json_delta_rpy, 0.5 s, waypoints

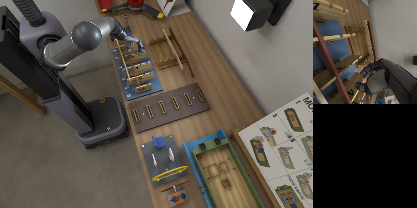R 429 -111 112, -4 -44 -90, 99 7 -8, 21, tips 13 22 104, 18 56 105, 4 55 105, -10 58 102. Base. Camera 333 -822 843, 12 46 -88, 95 -32 -4

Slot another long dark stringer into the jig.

{"arm": {"position": {"x": 197.5, "y": 0.6, "z": 3.4}, "rotation": {"roll": 2.1, "pitch": -1.9, "yaw": -1.7}, "grip": 0.27, "thumb": {"thumb_x": -0.4, "thumb_y": -0.2, "thumb_z": 0.0}, "index": {"index_x": 0.0, "index_y": 1.0, "index_z": 0.1}, "middle": {"middle_x": 0.0, "middle_y": 0.6, "middle_z": 0.1}, "ring": {"ring_x": 0.0, "ring_y": -0.9, "ring_z": 0.0}}}
